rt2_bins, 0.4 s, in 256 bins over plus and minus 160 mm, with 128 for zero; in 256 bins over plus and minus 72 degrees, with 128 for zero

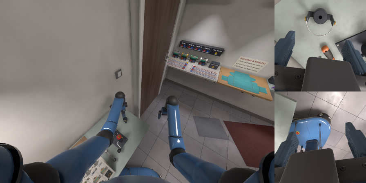R 507 -224 233, 0 0 -100, 0 -100 0, 94. L 594 146 173, 0 0 -100, -97 -26 0, 94. Base. Camera 110 2 962, 69 2 -72, 2 -100 0

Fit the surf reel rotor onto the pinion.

0 128 128 128 128 128 128 0 128 123 81 128 128 128 0 128 128 128
